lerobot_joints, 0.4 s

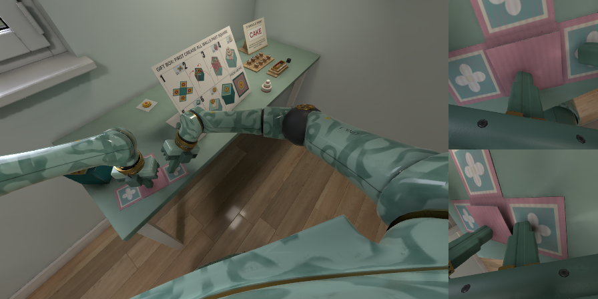R joints 71 13 -88 72 -102 64 -164, 477 64 815, -14 56 -81, 21 -79 -58, 0. L joints 83 34 -102 103 99 -87 84, 442 141 821, -1 -1 -100, -22 -97 1, 0. Torso joints 316. Base. Head -18 54. Camera 143 -23 1342, 55 -18 -81, -31 -95 0
{"right_j1.pos": 70.7, "right_j2.pos": 13.0, "right_j3.pos": -87.6, "right_j4.pos": 71.6, "right_j5.pos": -102.3, "right_j6.pos": 64.2, "right_j7.pos": -164.0, "right_grip.pos": 0, "left_j1.pos": 82.9, "left_j2.pos": 34.4, "left_j3.pos": -101.7, "left_j4.pos": 102.5, "left_j5.pos": 98.9, "left_j6.pos": -87.0, "left_j7.pos": 84.3, "left_grip.pos": 0, "t1.pos": 316.2, "forward.pos": 0.0, "left.pos": 0.0, "turn_left.pos": 0.0, "pan.pos": -18.3, "tilt.pos": 54.4}

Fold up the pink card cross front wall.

{"right_j1.pos": 70.4, "right_j2.pos": 12.5, "right_j3.pos": -87.9, "right_j4.pos": 70.7, "right_j5.pos": -102.4, "right_j6.pos": 64.2, "right_j7.pos": -164.3, "right_grip.pos": 0, "left_j1.pos": 82.2, "left_j2.pos": 34.2, "left_j3.pos": -101.7, "left_j4.pos": 101.8, "left_j5.pos": 98.1, "left_j6.pos": -86.5, "left_j7.pos": 83.9, "left_grip.pos": 0, "t1.pos": 315.6, "forward.pos": 0.0, "left.pos": -0.3, "turn_left.pos": 0.0, "pan.pos": -18.3, "tilt.pos": 54.4}
